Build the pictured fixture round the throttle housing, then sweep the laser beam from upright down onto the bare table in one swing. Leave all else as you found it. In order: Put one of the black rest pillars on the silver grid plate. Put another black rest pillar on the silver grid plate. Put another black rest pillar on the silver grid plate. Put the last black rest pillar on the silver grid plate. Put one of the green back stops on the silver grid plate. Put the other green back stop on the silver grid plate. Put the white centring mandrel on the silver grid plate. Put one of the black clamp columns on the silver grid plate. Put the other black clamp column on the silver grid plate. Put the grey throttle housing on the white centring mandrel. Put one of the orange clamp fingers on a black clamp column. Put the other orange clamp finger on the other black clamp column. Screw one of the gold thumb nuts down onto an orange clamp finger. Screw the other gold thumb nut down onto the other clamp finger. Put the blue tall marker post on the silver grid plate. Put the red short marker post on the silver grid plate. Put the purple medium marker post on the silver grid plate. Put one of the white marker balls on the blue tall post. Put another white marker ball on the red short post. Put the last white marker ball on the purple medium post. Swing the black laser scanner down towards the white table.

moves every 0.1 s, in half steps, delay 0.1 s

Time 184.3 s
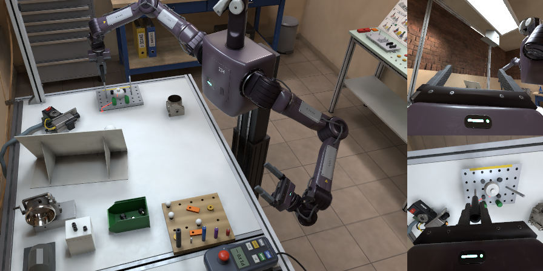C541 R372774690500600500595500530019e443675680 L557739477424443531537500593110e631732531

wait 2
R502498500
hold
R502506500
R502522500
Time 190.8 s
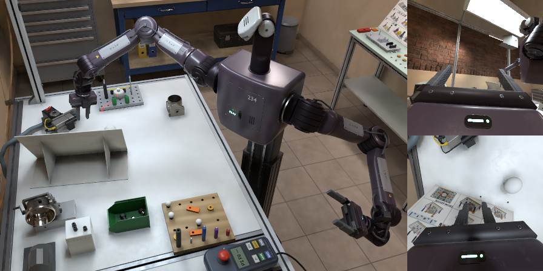C541 R368776595483598495584517551030e447676619 L609738446418443507508500600110e665731518

hold
hold
hold
hold
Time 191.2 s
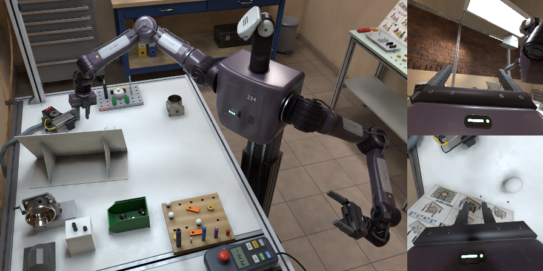C541 R369775593483598495584517552030e447676618 L610739444418443507508500600110e665732518

hold
hold
Re500508504
Re499524514
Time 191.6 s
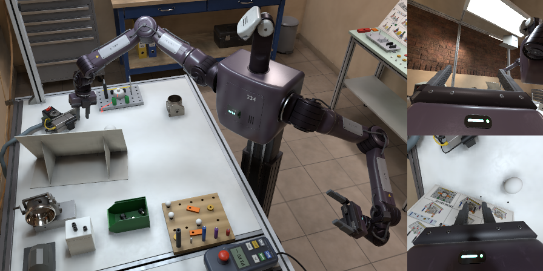C541 R369775594483598495584517552030e447676619 L610739445418443507508500600110e665732518

Re501534520
Re501536520
Re501538518
Re499540514
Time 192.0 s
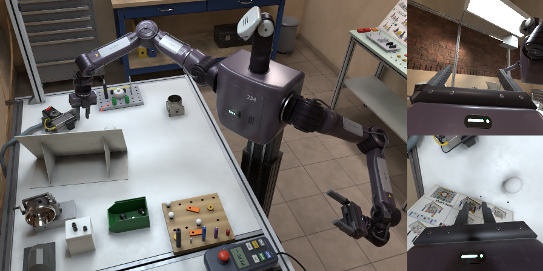C541 R369775593483598495584517552030e447682622 L610739444418443507508500600110e665731518

Re499540512
Re499538510
Re500534508
Re500532506
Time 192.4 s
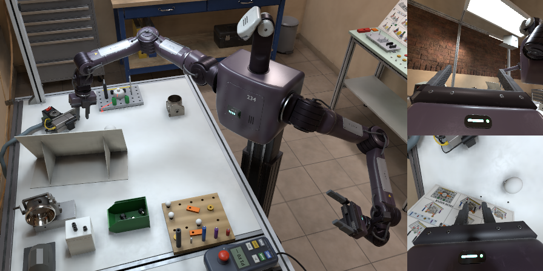C541 R369775594483598495584517552030e447692625 L610739444418443507508500600110e665731518

hold
Re500520504
hold
hold
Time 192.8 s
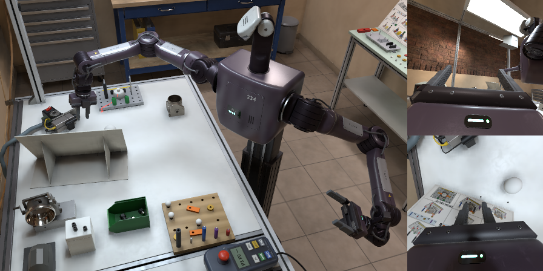C541 R369775593483598495584517552030e447695626 L610739444418443507508500600110e665731518

Re498510502
hold
hold
Re500510500 Le500500502
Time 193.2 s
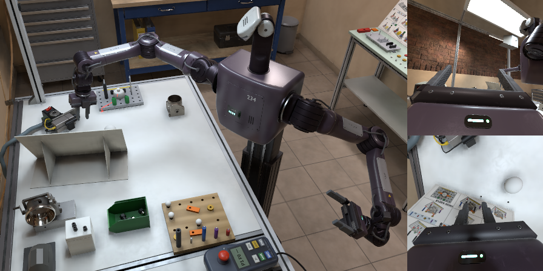C541 R369775594483598495584517552030e447697626 L610739444418443507508500600110e665732518

hold
hold
hold
hold
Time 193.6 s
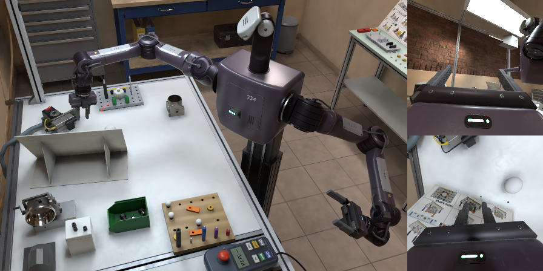C541 R369775594483598495584517552030e447698626 L610739444418443507508500600110e665732518

R505480486496500506504e507502510 Le500500500
R506458468491502513500
R508428440485502523500
R513412425482502527500
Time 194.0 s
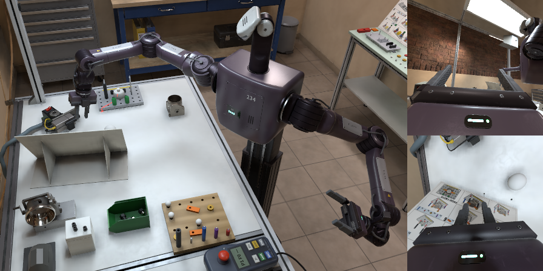C541 R369767587474596489582528550034e451697631 L610739445418443507508500600110e665732518

R517404413478502529500
R520404403474500526500
R525414395473500520500
R531428388471500512500
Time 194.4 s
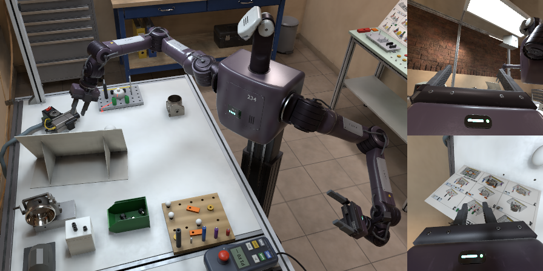C541 R374747566456586474575551541034e456694636 L610739444418443507508500600110e665732518

R541450382472498502500
R552472379474496494500
R560492379481496487500
R565510384487496481500
